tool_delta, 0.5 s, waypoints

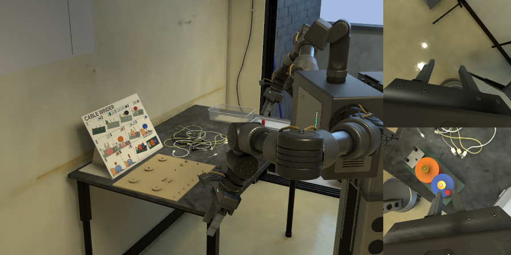R 373 758 2303, -40 91 -13, -30 0 95, 23. L 52 722 1178, -42 91 -6, -12 1 99, 60. Base. Camera 925, 0 34 94, 100 0 0

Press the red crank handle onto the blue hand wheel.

R479499403500500500537 L499499500500500500500 B500500500
